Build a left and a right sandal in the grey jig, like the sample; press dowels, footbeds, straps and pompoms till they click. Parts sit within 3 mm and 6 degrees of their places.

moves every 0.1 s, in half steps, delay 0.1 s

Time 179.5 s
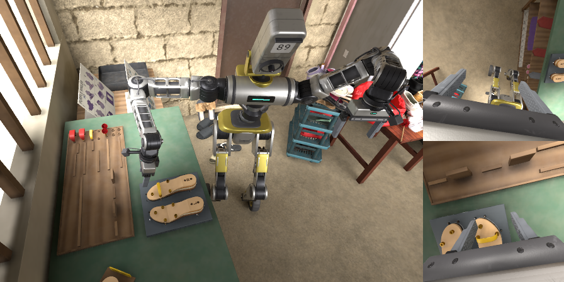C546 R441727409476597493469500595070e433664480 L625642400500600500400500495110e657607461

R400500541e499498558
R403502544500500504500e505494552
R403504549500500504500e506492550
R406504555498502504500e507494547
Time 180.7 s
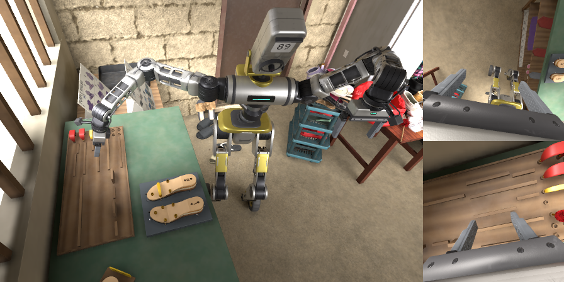C546 R381729448469594490470500595070e438660511 L625642400500600500400500495110e657606461

R439504588500502504500e515512532
R444504590
R448504592498500504500
R452508592498500504500
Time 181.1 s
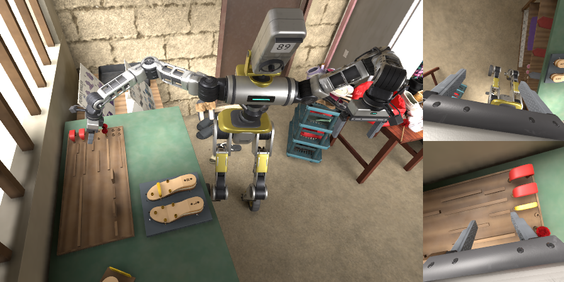C546 R368730468467594490471500596070e441662517 L625642400500600500400500495110e657607461

R459514589e510520519
R470522566501500503500
R483524541
R493514519
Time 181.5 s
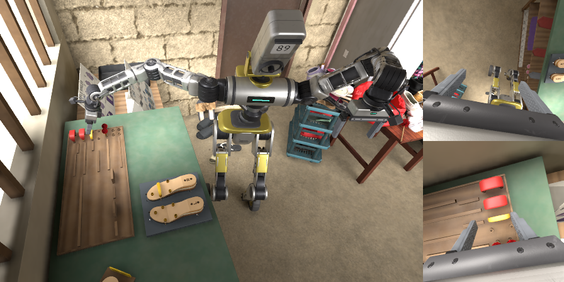C546 R359733485465593489470500596070e443665521 L625642400500600500400500495110e657607461

hold
hold
hold
R501516498
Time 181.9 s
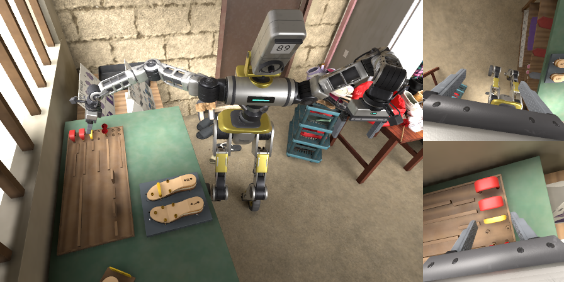C546 R359735486465593489471500596070e443666521 L625642400500600500400500495110e657607461

R501532498
R500540500
R500542500
R500536500
